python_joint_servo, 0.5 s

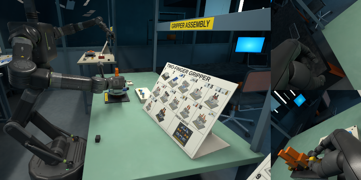R joints 26 63 -42 84 159 -36 -18, 499 -282 150, 6 97 -24, 100 -7 0, 1, tips 16 35 124, 17 57 126, 6 45 63, -10 43 56, -22 42 51. L joints 114 72 -98 93 84 -69 23, 509 424 327, 0 1 -100, -100 0 0, 17, tips 15 -24 124, 16 -69 126, 7 -43 74, -10 -40 66, -21 -39 60. Torso joints 371. Base. Camera 422 -1213 429, 19 92 -35, 98 -20 0
right.servo_j([0.455, 1.106, -0.728, 1.466, 2.767, -0.621, -0.320])
right.gripper.move(0.001)
right.move_thumb(0.016, 0.035, 0.124)
right.move_index(0.017, 0.057, 0.126)
right.move_middle(0.006, 0.045, 0.063)
right.move_ring(-0.010, 0.043, 0.056)
right.move_little(-0.022, 0.042, 0.051)
left.servo_j([1.986, 1.252, -1.717, 1.623, 1.465, -1.205, 0.395])
left.gripper.move(0.017)
left.move_thumb(0.015, -0.024, 0.124)
left.move_index(0.016, -0.069, 0.126)
left.move_middle(0.007, -0.043, 0.074)
left.move_ring(-0.010, -0.040, 0.066)
left.move_little(-0.021, -0.039, 0.060)
torso.move(0.371)
base.move(0.000, 0.000, 0.000)

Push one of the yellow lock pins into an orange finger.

right.servo_j([0.409, 1.065, -0.649, 1.500, 2.656, -0.598, -0.238])
right.gripper.move(0.000)
right.move_thumb(0.018, 0.050, 0.119)
right.move_index(0.019, 0.042, 0.119)
right.move_middle(0.006, 0.046, 0.063)
right.move_ring(-0.011, 0.042, 0.056)
right.move_little(-0.022, 0.042, 0.050)
left.servo_j([1.988, 1.251, -1.716, 1.622, 1.466, -1.209, 0.394])
left.move_thumb(0.016, -0.024, 0.124)
left.move_middle(0.007, -0.043, 0.073)
left.move_ring(-0.010, -0.040, 0.065)
torso.move(0.369)
